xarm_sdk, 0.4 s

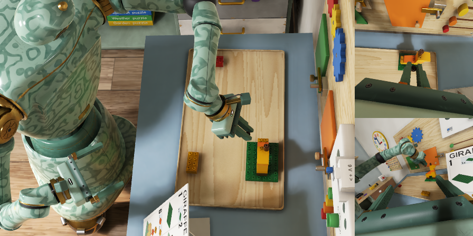R 442 -178 978, 48 88 -7, 86 -48 -17, 110. L 691 113 904, 54 18 -82, 30 -96 -2, 14. Base. Camera 1046 -554 2356, -33 37 -87, 84 53 -10
right.set_servo_cartesian([442.5, -178.3, 978.4, -113.1, -79.6, -5.9])
right.set_gripper_position(850)
left.set_servo_cartesian([691.0, 112.8, 904.1, -178.8, -35.0, 16.5])
left.set_gripper_position(111)
base.move(0.0, 0.0, 0.0)

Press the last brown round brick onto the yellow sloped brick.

right.set_servo_cartesian([442.7, -178.4, 978.3, -112.9, -79.6, -6.0])
left.set_servo_cartesian([724.3, 99.3, 898.8, -178.9, -35.2, 24.4])
left.set_gripper_position(3)
